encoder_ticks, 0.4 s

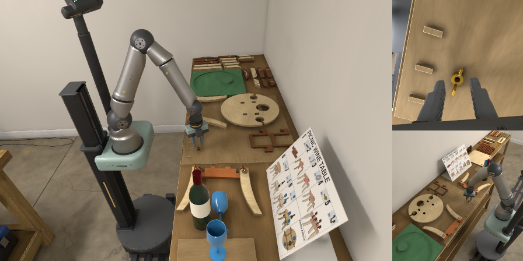R joints -30 23 -29 133 25 28 47, 401 22 51, 0 0 -100, 92 39 0, 32. Torso joints 540. Base. Camera 501 -976 929, -8 78 -62, 100 4 -8
1711,2315,1715,3565,2329,2366,2586,32,540,0,0,2048

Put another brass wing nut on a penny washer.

1752,2355,1759,3569,2373,2323,2545,32,540,0,0,2048
